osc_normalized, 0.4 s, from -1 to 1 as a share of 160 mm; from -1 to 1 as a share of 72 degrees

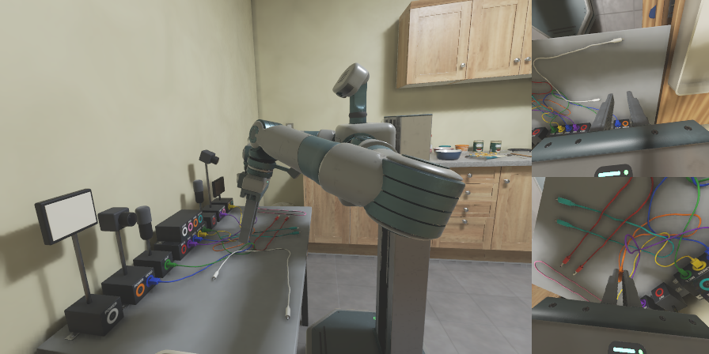R 509 -87 928, 13 -24 -96, 89 45 1, 10. L 403 436 1022, 28 0 -96, 0 100 0, 31. Base. Camera 236 1039 1301, 17 -96 -20, -99 -16 -6

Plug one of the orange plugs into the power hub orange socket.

[0.369, 0.401, 0.044, -0.006, -0.002, 0.384, 1.00, 0.000, 0.000, 0.000, 0.000, 0.000, 0.000, 0.52, 0.000, 0.000, 0.000]
